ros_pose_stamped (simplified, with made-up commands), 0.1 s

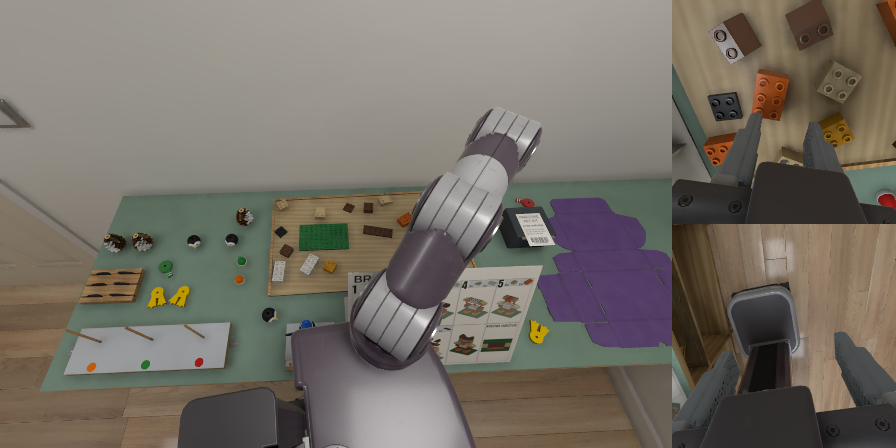R 308 -166 239, 0 0 -100, 0 -100 0, 94. L 338 464 63, 1 1 -100, 43 90 1, 43. Base. Head 81 57. Camera -47 71 865, 9 54 -84, 99 -16 0
right_pose: {position: {x: 0.3080, y: -0.1658, z: 0.2387}, orientation: {x: 1.000, y: 0.000, z: -0.001, w: 0.001}}
right_gripper: {position: 0.0940}
left_pose: {position: {x: 0.3380, y: 0.4636, z: 0.0630}, orientation: {x: 0.218, y: 0.976, z: 0.005, w: 0.002}}
left_gripper: {position: 0.0427}
base: {forward: 0.0000, left: 0.0000, turn_left: 0.000}
head: {pan: 1.411, tilt: 0.992}

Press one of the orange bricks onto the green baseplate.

right_pose: {position: {x: 0.3077, y: -0.1661, z: 0.2388}, orientation: {x: 1.000, y: 0.000, z: -0.001, w: 0.001}}
left_pose: {position: {x: 0.3199, y: 0.4575, z: 0.0606}, orientation: {x: 0.226, y: 0.974, z: 0.003, w: 0.001}}
left_gripper: {position: 0.0418}
base: {forward: -0.0001, left: -0.0001, turn_left: 0.000}
head: {pan: 1.409, tilt: 0.992}
